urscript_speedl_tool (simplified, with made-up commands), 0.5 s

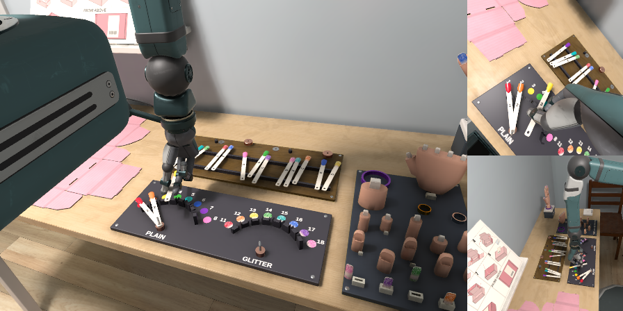R -150 413 494, -15 79 -60, 19 61 77, 0, tips 43 45 120, 21 46 120, 5 40 64. Base. Camera 1273, -5 56 83, 100 9 0

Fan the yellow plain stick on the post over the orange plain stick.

speedl(in_tool([0.027, -0.014, 0.055, 0.02, -0.09, -0.10]), a=5)
rq_move(255)
set_thumb([0.000, 0.000, 0.000])
set_index([0.000, 0.000, 0.000])
set_middle([0.000, 0.000, 0.000])
set_base([0.000, 0.000, 0.000])
